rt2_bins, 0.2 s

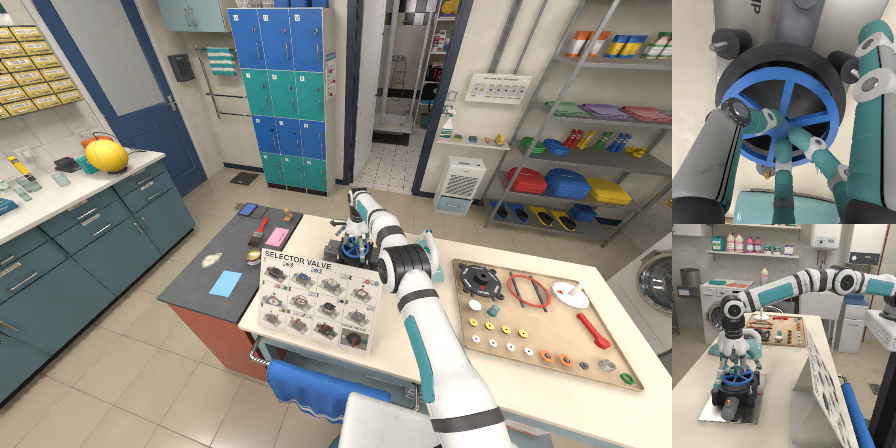R 739 314 106, -1 0 -100, 75 -67 0, 16, tips 0 -16 143, 96 -31 142, 7 12 144, -11 15 144, -90 -29 145. Base. Head 15 41. Camera 25 211 860, 72 19 -66, 26 -97 0

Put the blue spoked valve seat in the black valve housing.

0 129 128 126 127 130 129 254 128 128 128 128 128 128 128 128 128 128 128 128 128 128 128 128 128 128 128 128
